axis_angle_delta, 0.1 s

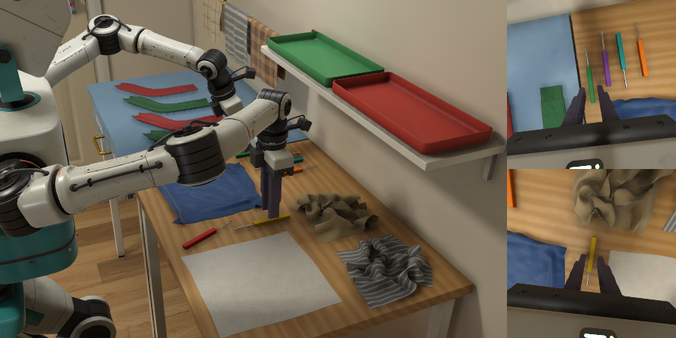R 561 -147 820, 0 0 -100, -1 -100 0, 27. L 628 173 821, 34 0 -94, -1 -100 0, 27. Base. Camera 96 -1138 1554, 34 80 -50, 92 -39 0

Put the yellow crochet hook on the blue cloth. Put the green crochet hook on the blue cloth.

right position: 0.2 0.0 -1.0; rotation: 0.03 -0.20 0.98 0.4
left position: 0.4 0.1 -1.0; rotation: -0.04 -0.97 -0.24 2.1
base: 0.0 0.0 0.0
